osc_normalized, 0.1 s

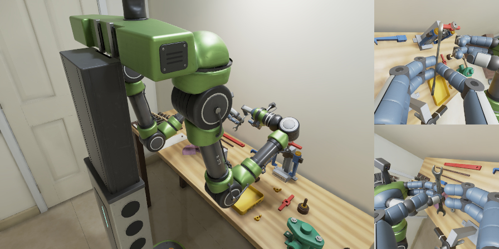R 532 -29 1161, 31 84 -45, 48 -54 -69, 23, tips 0 -21 130, 12 19 130, -12 19 131. L 519 2 1131, 41 -71 -58, -40 -71 58, 0, tips 0 6 145, 12 -7 146, -12 -8 146. Base. Camera -267 -638 1679, 51 70 -50, 80 -60 -2

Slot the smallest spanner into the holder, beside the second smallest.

[-0.004, -0.008, 0.004, 0.000, 0.000, 0.000, 0.64, 0.000, 0.000, 0.000, 0.000, 0.000, 0.000, 0.000, 0.000, 0.000, 0.000, 0.000, 0.000, 0.000, 0.000, 0.000, 1.00, 0.000, 0.005, 0.010, 0.000, 0.007, -0.002, 0.000, 0.007, -0.008, 0.000, 0.000, 0.000]
